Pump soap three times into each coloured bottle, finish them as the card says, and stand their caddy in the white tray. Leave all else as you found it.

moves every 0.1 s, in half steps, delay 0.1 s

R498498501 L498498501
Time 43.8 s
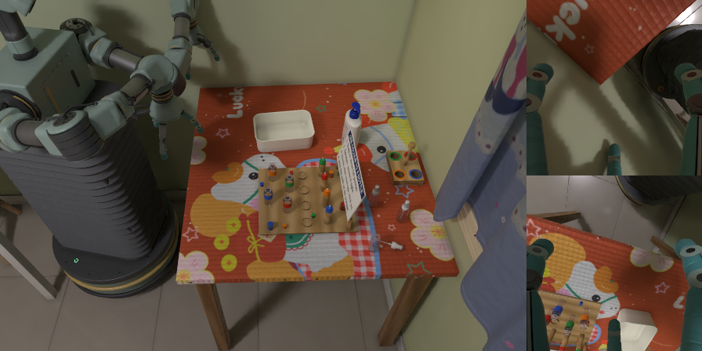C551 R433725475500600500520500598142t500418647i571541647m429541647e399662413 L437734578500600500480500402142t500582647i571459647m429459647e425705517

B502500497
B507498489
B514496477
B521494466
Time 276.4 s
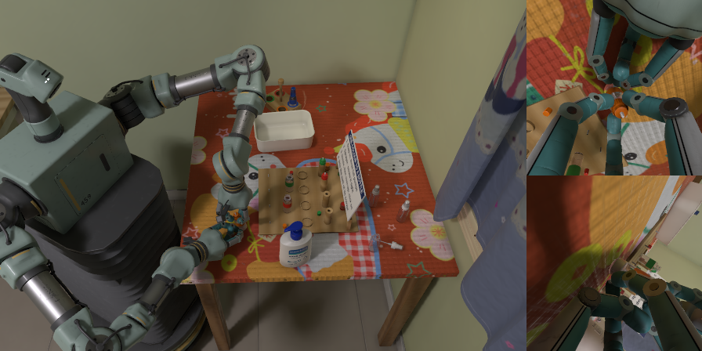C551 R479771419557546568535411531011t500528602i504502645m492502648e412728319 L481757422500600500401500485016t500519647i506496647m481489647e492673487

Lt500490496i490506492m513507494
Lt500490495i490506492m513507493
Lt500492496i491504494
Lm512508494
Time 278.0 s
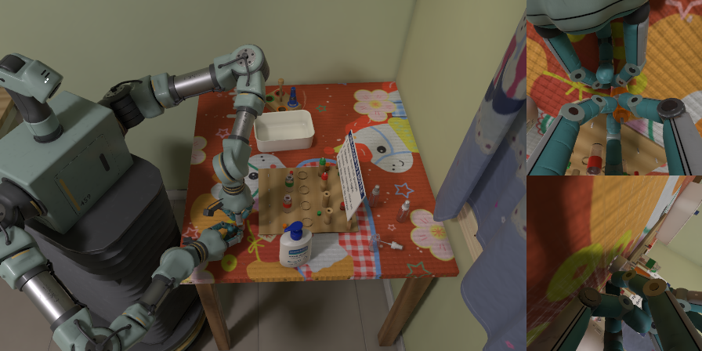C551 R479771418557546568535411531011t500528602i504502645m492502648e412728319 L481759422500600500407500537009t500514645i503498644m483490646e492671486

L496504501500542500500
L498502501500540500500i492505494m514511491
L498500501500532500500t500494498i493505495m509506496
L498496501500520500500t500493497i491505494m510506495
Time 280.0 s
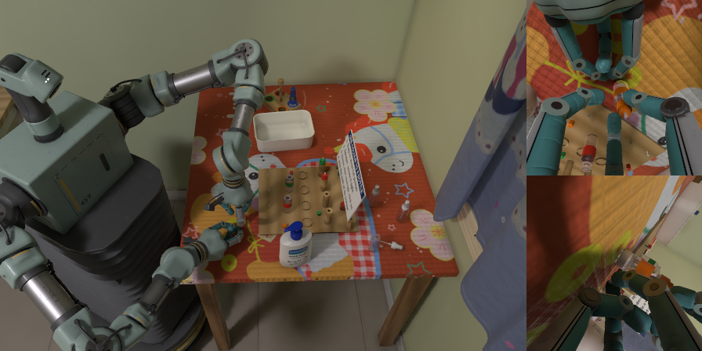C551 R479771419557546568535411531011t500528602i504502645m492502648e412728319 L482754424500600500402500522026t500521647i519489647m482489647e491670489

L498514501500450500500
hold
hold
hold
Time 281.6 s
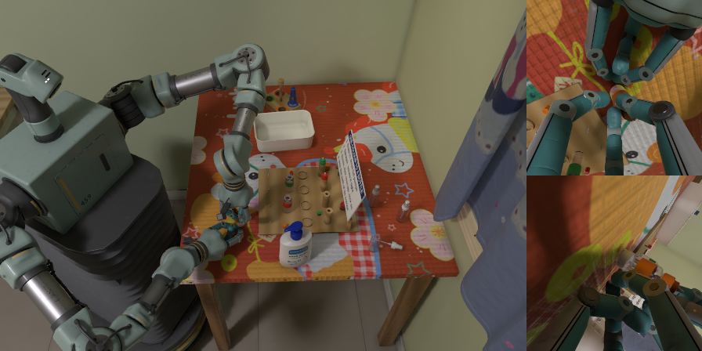C551 R479771419557546568535411531011t500528602i504502645m492502648e412728319 L482757424500600500401500486006t500509647i512494647m491495647e492673489

Lt500496499i495503499m505503499
Li495503500
Lt500496498i498501499m504503498
Lt500491495i491505494m511507493
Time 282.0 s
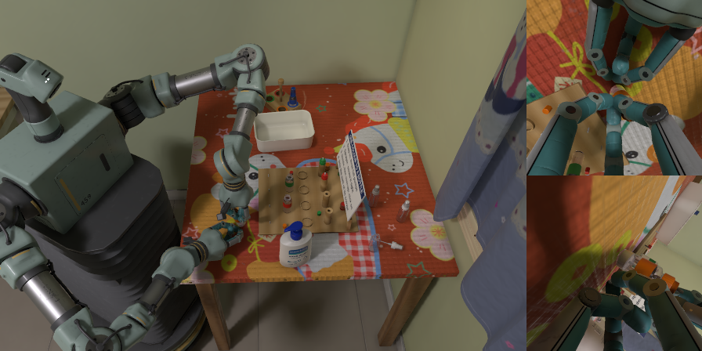C551 R479771419557546568535411531011t500528602i504502645m492502648e412728319 L482757424500600500401500486000t500506648i508495647m493495648e492673489

Lt500485492i485509489m517510488
Lt500483490i481511487m520512485
hold
Lt500488493i487508491m515510490
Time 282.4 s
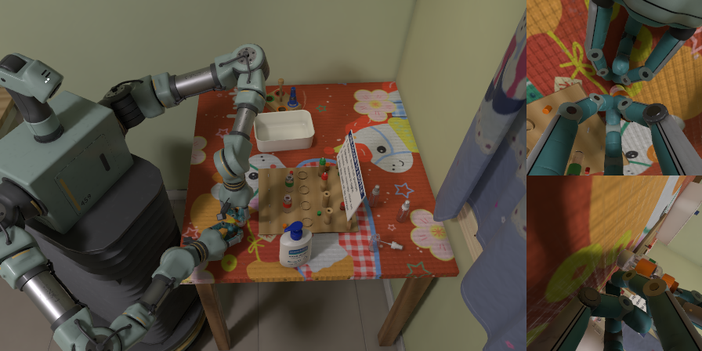C551 R479771419557546568535411531011t500528602i504502645m492502648e412728319 L482757424500600500401500486000t500505647i506496646m495495647e492673489

Lt500495497i496502497m506504496
Lt500497498i498501498m504503497
hold
hold
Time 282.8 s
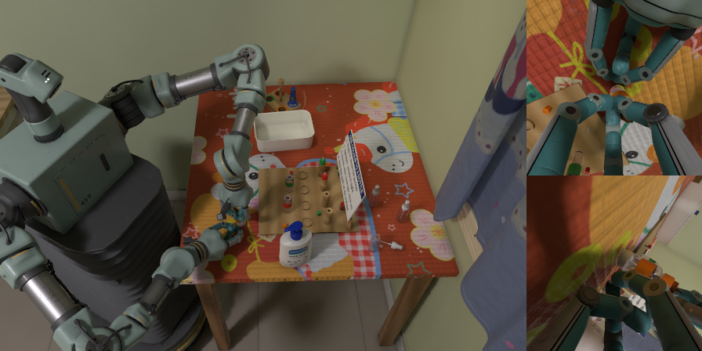C551 R479771419557546568535411531011t500528602i504502645m492502648e412728319 L482757424500600500401500486000t500506647i507495646m494495647e492673489

hold
hold
Lt500497498
hold
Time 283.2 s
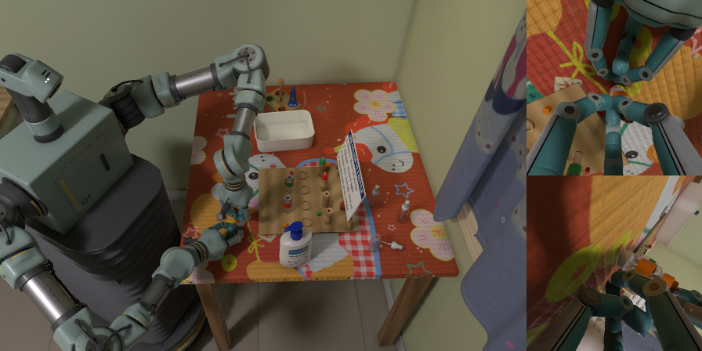C551 R479771419557546568535411531011t500528602i504502645m492502648e412728319 L482757424500600500401500486000t500506647i508495646m494495647e492673489

L496504499500514500500
L496512499500536500500m504503498
L496514501500552500500
L498508501500558500500
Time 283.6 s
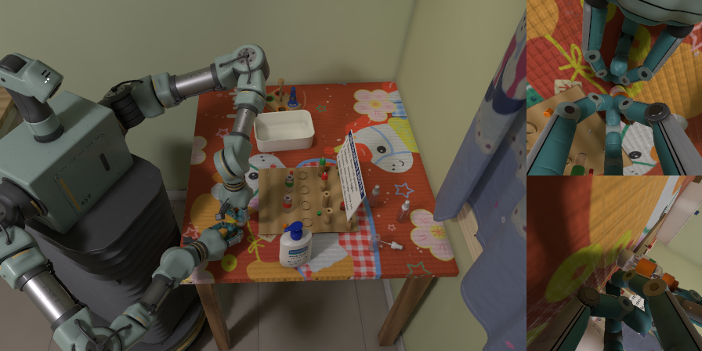C551 R479771419557546568535411531011t500528602i504502645m492502648e412728319 L482758424500600500400500494000t500506647i508495646m494495647e492674489

L498500501500556500500i496502498
L498498499500552500500
L498496499499550498500
L498498499499546498500
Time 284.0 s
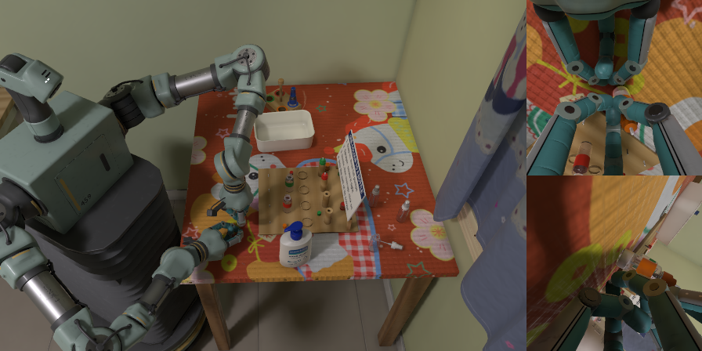C551 R479771419557546568535411531011t500528602i504502645m492502648e412728319 L481759424499600500405500530000t500506647i508495646m494495647e492673488

L498496501500544500500i496503498
L498498501500542500500t500497498e498488492
L498496501500542500500
L498498499502540499500m504502497
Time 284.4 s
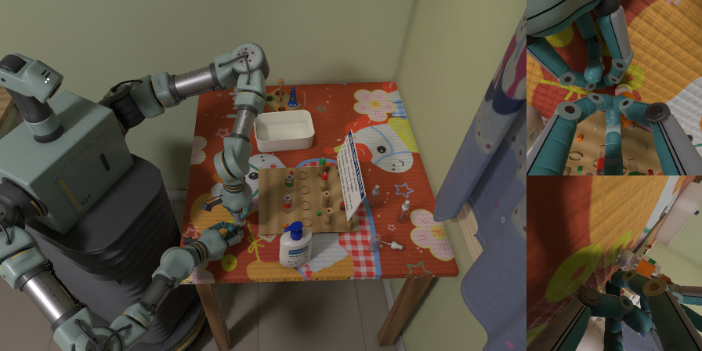C551 R479771419557546568535411531011t500528602i504502645m492502648e412728319 L482759424500600500414500551000t500506647i507495646m494495647e492671487

L498498499502530499500
hold
hold
L498496501
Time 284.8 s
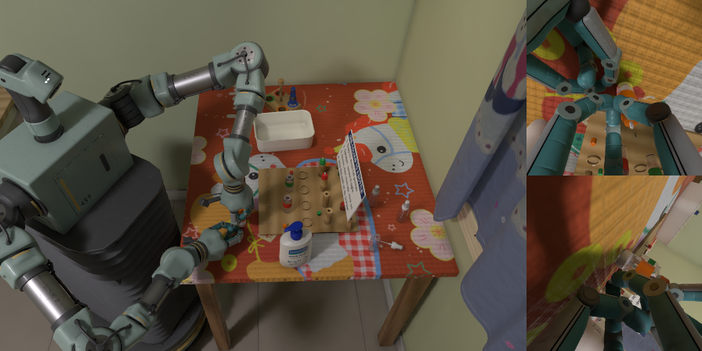C551 R479771419557546568535411531011t500528602i504502645m492502648e412728319 L482760424500600500425500566000t500506646i507496646m494495646e491670486

hold
hold
hold
hold
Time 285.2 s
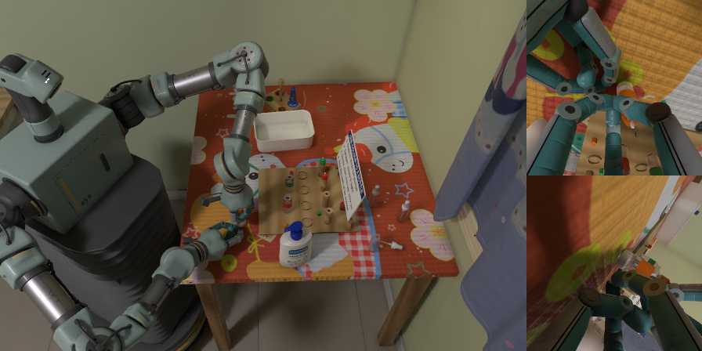C551 R479771419557546568535411531011t500528602i504502645m492502648e412728319 L482759424500600500425500567000t500506646i507496646m494495646e491670486

hold
L496496499
hold
hold
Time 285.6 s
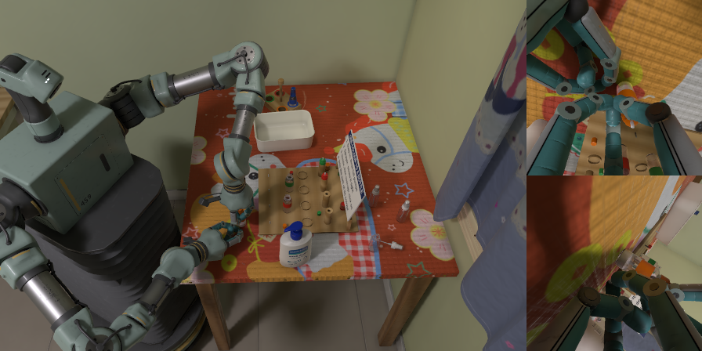C551 R479771419557546568535411531011t500528602i504502645m492502648e412728319 L482759424500600500425500567000t500506646i507496646m494495646e491670486

hold
hold
hold
Lt500499499i497502499m503502499
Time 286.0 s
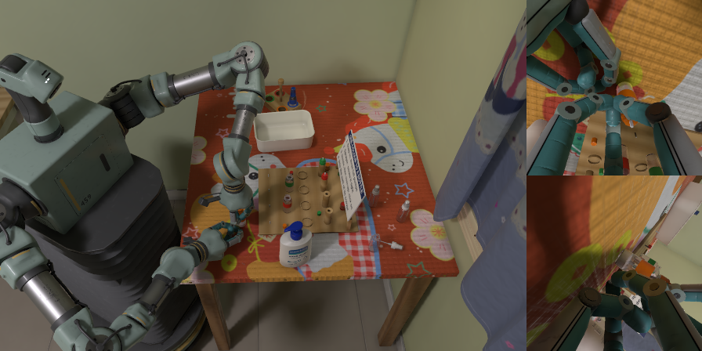C551 R479771419557546568535411531011t500528602i504502645m492502648e412728319 L481759424500600500425500567000t500506646i507496646m494495646e491670486

L498496499t500506500i503498500m496498500
L498486499t500514500i509495500m489494500
L497476497500494500500t500516500i511494500m487492500
L498468499500468500500i509495501
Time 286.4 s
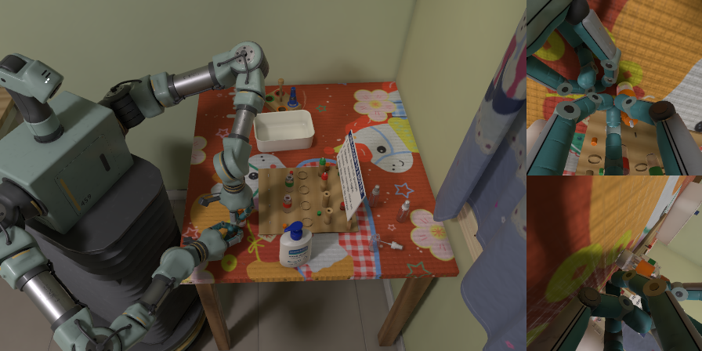C551 R479771419557546568535411531011t500528602i504502645m492502648e412728319 L481758424500600500425500566012t500515646i511493646m489492646e491669486

L498470499500436500500t500505500m494497501
L498478501500414500500
L498490499499404498500m500501500
L498508501499402498500t500499500
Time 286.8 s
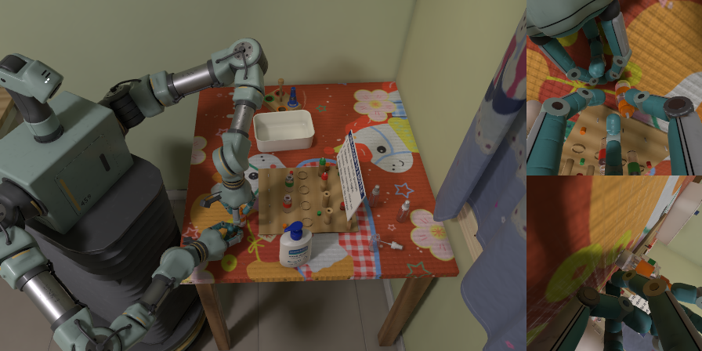C551 R479771419557546568535411531011t500528602i504502645m492502648e412728319 L481754424500600500409500542028t500523646i518490647m480488647e490668487

L496518499500406500500
L496518501500432500500t500499500m500501500
hold
Lm494500504
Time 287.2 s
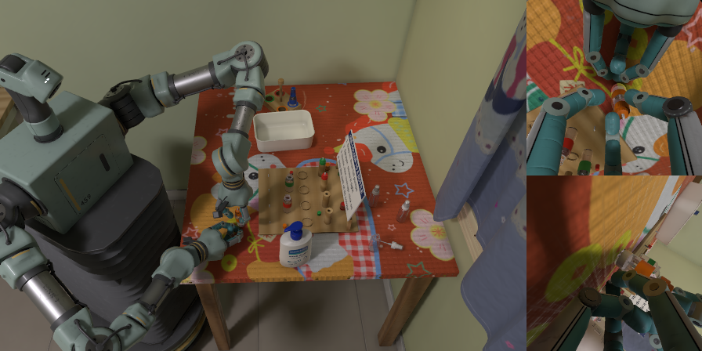C551 R479771419557546568535411531011t500528602i504502645m492502648e412728319 L482755423501600500400501491024t500522646i518490647m487490643e491671488

Lm490499506
Lm488497507
Lm485496508
Lm483495509
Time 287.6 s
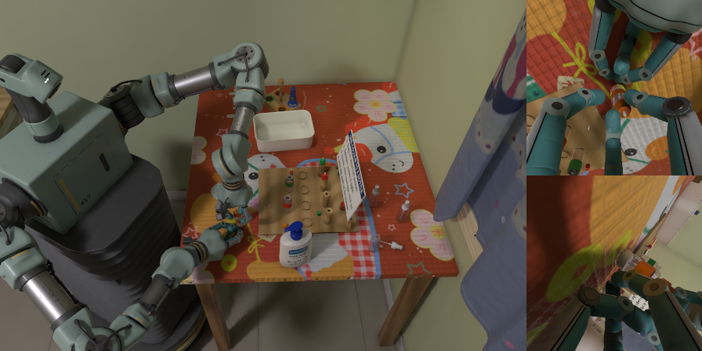C551 R479771418557546568535411531011t500528602i504502645m492502648e412728319 L482755423501600500401501485021t500522646i518490647m490493641e491671488

Lm482494509
L497512503m481493509
Lm480492509
Lm479491509
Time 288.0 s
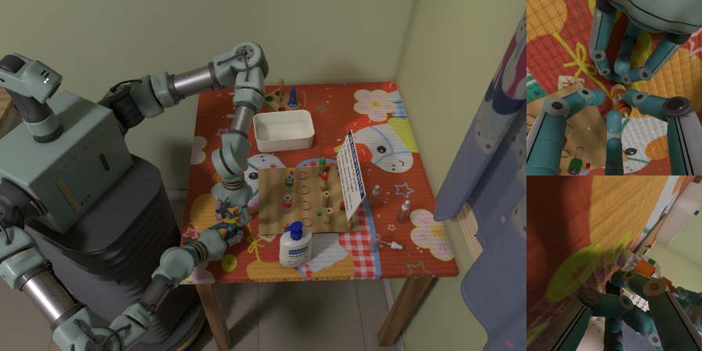C551 R479771418557546568535411531011t500528602i504502645m492502648e412728319 L482755423501600500401501485022t500522646i518490647m487493643e491671488

Lm478491509
Lm478491508
Lm479493507
Lm481496506
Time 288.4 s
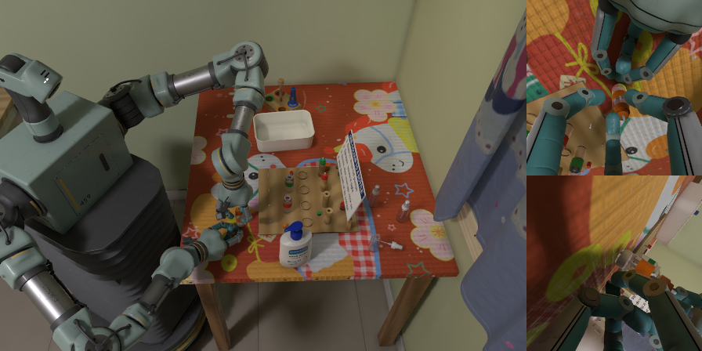C551 R479771419557546568535411531011t500528602i504502645m492502648e412728319 L482754423502600500401502485028t500522646i518490647m481485647e491671487

hold
Lm482499505
Lm482500505
Lm482501505
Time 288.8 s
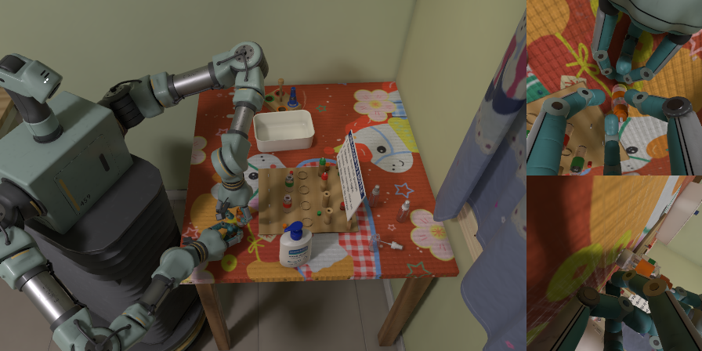C551 R479771418557546568535411531011t500528602i504502645m492502648e412728319 L482754423502600501401502485029t500522646i518490647m481485647e491670487

Lm482502505
Lm482502505
Ri512507501m491507499 Lm483503504
Ri511507499m489508499 Lm483504504
